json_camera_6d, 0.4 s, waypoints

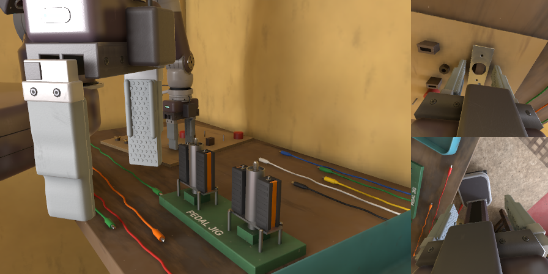R -68 25 272, 1 97 25, -29 24 -93, 94. L -67 16 1023, 1 97 25, -69 18 -70, 52. Base. Camera 304, -1 -97 -25
{"right": {"position": [-0.068, 0.025, 0.272], "rotation": [0.958, 0.066, -0.278, -0.286, 0.244, -0.927], "gripper": 0.094}, "left": {"position": [-0.067, 0.016, 1.023], "rotation": [0.722, 0.165, -0.672, -0.692, 0.182, -0.699], "gripper": 0.052}, "base": [0.000, 0.000, 0.000]}

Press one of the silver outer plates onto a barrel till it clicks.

{"right": {"position": [-0.068, 0.025, 0.272], "rotation": [0.958, 0.066, -0.278, -0.286, 0.244, -0.927], "gripper": 0.094}, "left": {"position": [-0.067, 0.019, 1.024], "rotation": [0.729, 0.165, -0.664, -0.684, 0.190, -0.704], "gripper": 0.052}, "base": [0.000, 0.000, 0.000]}
